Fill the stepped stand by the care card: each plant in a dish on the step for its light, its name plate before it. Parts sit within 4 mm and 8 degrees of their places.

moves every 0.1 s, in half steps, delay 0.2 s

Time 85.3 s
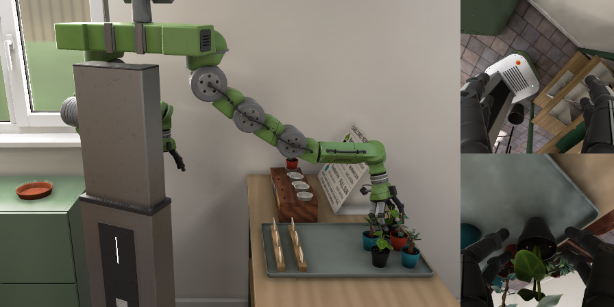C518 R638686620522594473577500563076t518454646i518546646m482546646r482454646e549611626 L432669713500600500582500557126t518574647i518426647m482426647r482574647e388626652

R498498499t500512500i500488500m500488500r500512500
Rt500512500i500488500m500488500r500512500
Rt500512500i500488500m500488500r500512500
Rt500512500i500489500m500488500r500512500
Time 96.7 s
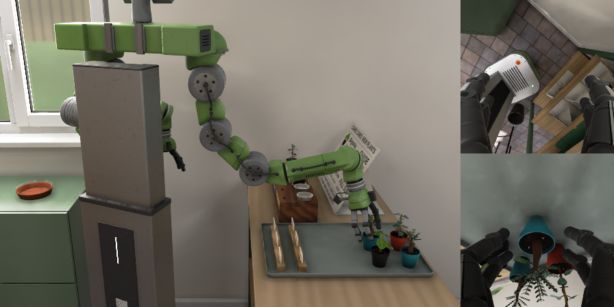C518 R615684599529594483551500586075t519454646i518545646m482546647r482455646e519631614 L432669713500600500582500557126t518574647i518426647m482426647r482574647e388626652

hold
hold
hold
R498500499t500506500i500494500m500495500r500506500
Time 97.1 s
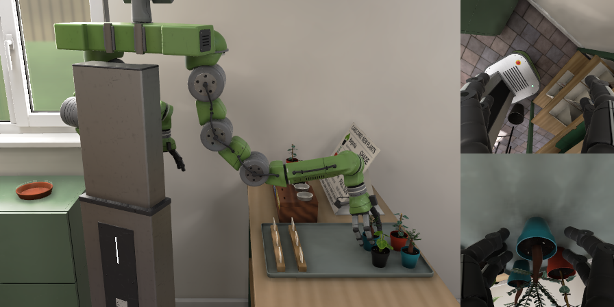C518 R615686599530594483551500586075t519454646i518545646m482546647r482455646e519632614 L432669713500600500582500557126t518574647i518426647m482426647r482574647e388626652

R498502499t500512500i500489500m500489500r500512500
Rt500512500i500488500m500488500r500512500
R497500500t500512500i500488500m500488500r500512500
Rt500512500i500488500m500488500r500512500
Rt500512500i500488500m500487500r500512500
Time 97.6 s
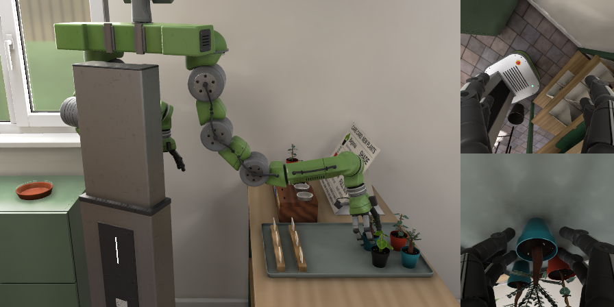C518 R615686598530594483551500586053t519466647i518535647m482536647r482465646e519632614 L432669713500600500582500557126t518574647i518426647m482426647r482574647e388626652

Rt500512500i500488500m500487500r500512500
R498494499t500502499i500497499m500495498r500503499
R498484499t500506497i500491497m500489496r500509497
R497470500502498501500t499510495i500484494m500482493r500515494
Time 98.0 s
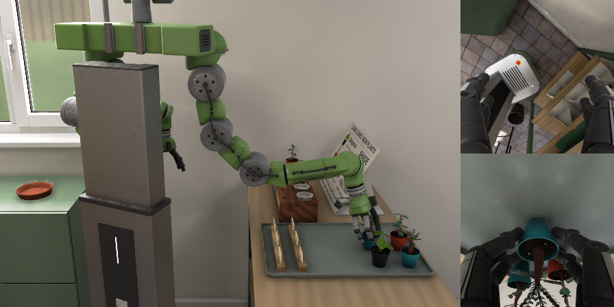C518 R615686599530594483551500586037t519475648i518527648m482529648r482473648e519632614 L432669713500600500582500557126t518574647i518426647m482426647r482574647e388626652

R492454507500488500500t499513496i500483495m500481494r500518495
R483442515501478498500i500484495r500517495
R473436527501468498500m500483495
R466434537500464500500
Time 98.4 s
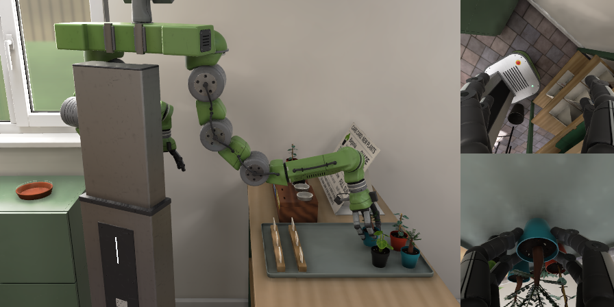C518 R614680600531594484546500589035t519475646i518526646m482528646r482473646e518631614 L433669713500600500582500557126t518574647i518426647m482426647r482574647e388626652

R461434543500462500500
R459436546500460500500
R459444552500460500500
R459452559499460502500
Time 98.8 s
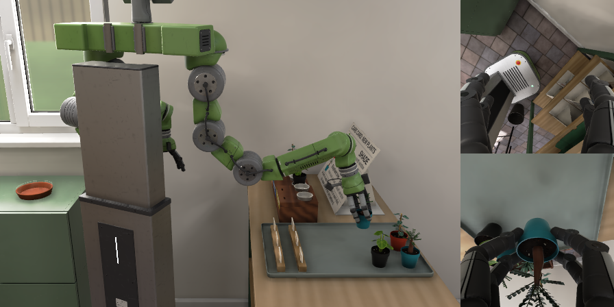C518 R608666608535594493522499598035t519475646i518526646m482528646r482473646e512631615 L432669713500600500582500557126t518574647i518426647m482426647r482574647e388626652

R458464566499460502500
R456474572500460503500
R455484577500460503500
R455488579502460501500
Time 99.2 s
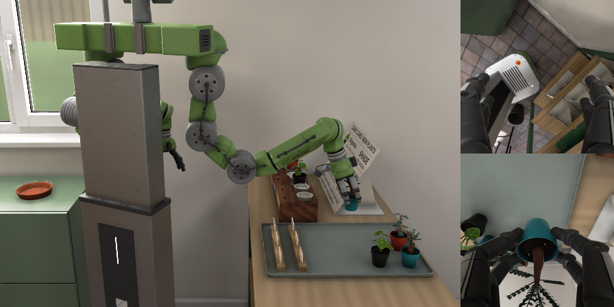C518 R601658618535593501497500600035t519475646i518526646m482528646r482473646e508630617 L432669713500600500582500557126t518574647i518426647m482426647r482574647e388626652

R455492579502460501500
R455494579502460501500
R455496579500460500500
R455498579499460502500
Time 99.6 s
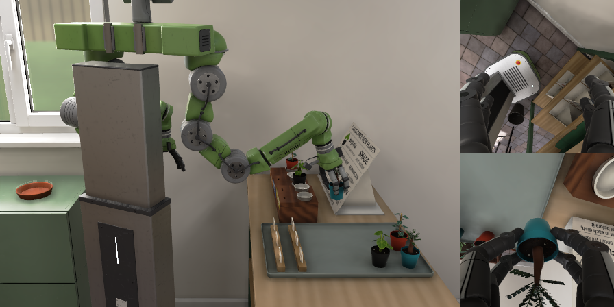C518 R591656637532594512466500594035t519475646i518526646m482528646r482473646e501631620 L432669713500600500582500557126t518574647i518426647m482426647r482574647e388626652

R457498578500460503500
R454498578502460501500
R454498578502460501500
R455500577500462503500
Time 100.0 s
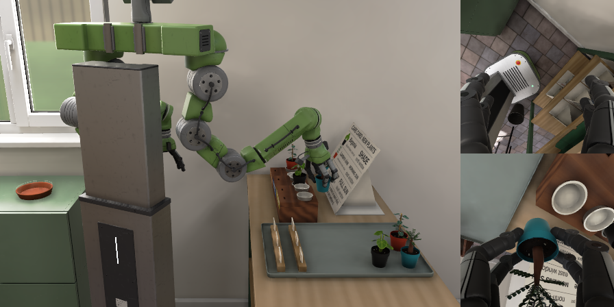C518 R583655652528594519444500583035t519475646i518526646m482528646r482473646e499630621 L432669713500600500582500557126t518574647i518426647m482426647r482574647e388626652

R460500570500464503500
R465500561500468500500
R472500549500474500500
R479502537500482503500
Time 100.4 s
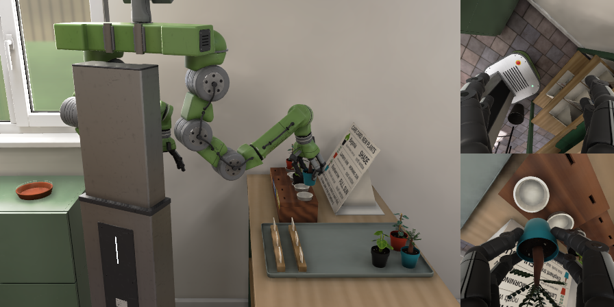C518 R573656670520595526422500562035t519475646i518526646m482528646r482473646e498630624 L432669713500600500582500557126t518574647i518426647m482426647r482574647e388626652

R486502524502488501500
R490502513500492500500
R493500505
hold
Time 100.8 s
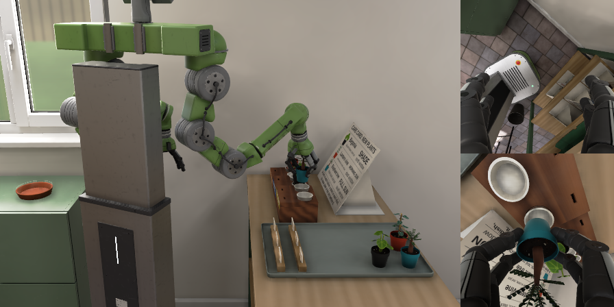C518 R569657677516595528415500552035t519475646i518526646m482528646r482473646e498630626 L432669713500600500582500557126t518574647i518426647m482426647r482574647e388626652

hold
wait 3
R500500497
hold
R498498496
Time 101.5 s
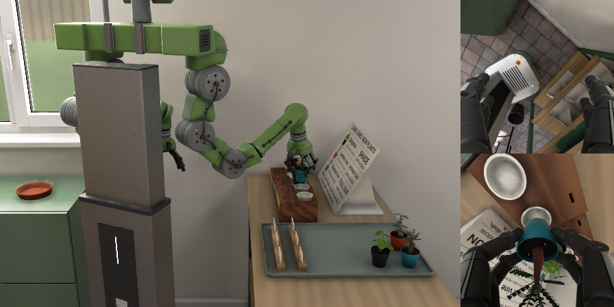C518 R569657678516595527414500551035t519475646i518526646m482528646r482473646e499630626 L432669713500600500582500557126t518574647i518426647m482426647r482574647e388626652

hold
hold
R500514503503500500500
R502528504504500498500
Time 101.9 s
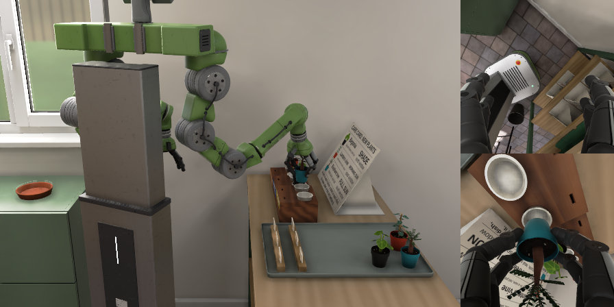C518 R569657677516595527414500551035t519475646i518526646m482528646r482473646e498630626 L432669713500600500582500557126t518574647i518426647m482426647r482574647e388626652

R500536503
R500534500502500497500
R498526499
R498516499
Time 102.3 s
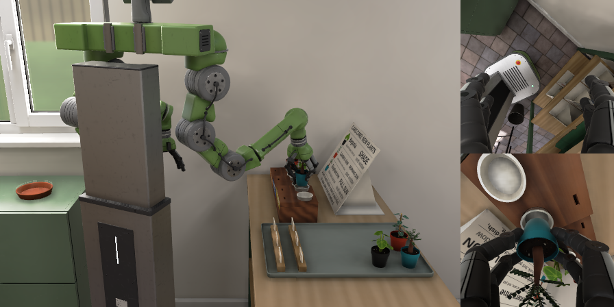C518 R570662678516594529414499551035t519475646i518526646m482528646r482473646e497632625 L432669713500600500582500557126t518574647i518426647m482426647r482574647e388626652

R497508498
hold
hold
R498500499
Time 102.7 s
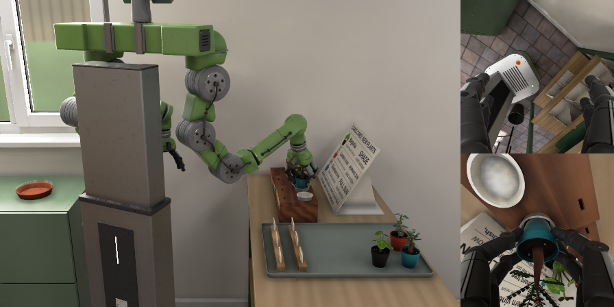C518 R570666678517594530414500551035t519475646i518526646m482528646r482473646e496633624 L432669713500600500582500557126t518574647i518426647m482426647r482574647e388626652

Rt500509497i500488497m500487497r500513497
R498502499t500503499i500496499m500496499r500504499
R498504499t500499500i500501500m500501500r500499500
Rt500499500i500501500m500501500r500499500
Rt500498500i500502500m500501500r500499500
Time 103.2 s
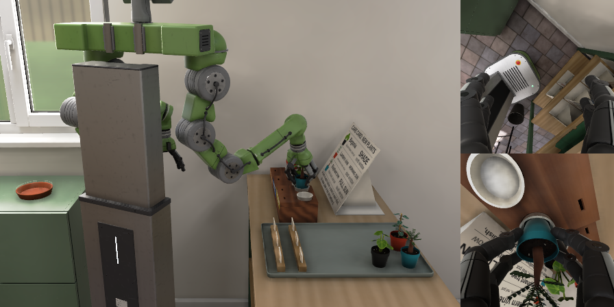C518 R570666678517594530414500551037t519474646i518527646m482529647r482472646e496633624 L432669713500600500582500557126t518574647i518426647m482426647r482574647e388626652

Rt500498500i500502500m500502500r500498500
Rt500493500i500506500m500505500r500495500
Rt500489500i500511500m500511500r500488500
R497494498t500485500i500515500m500515500r500485500
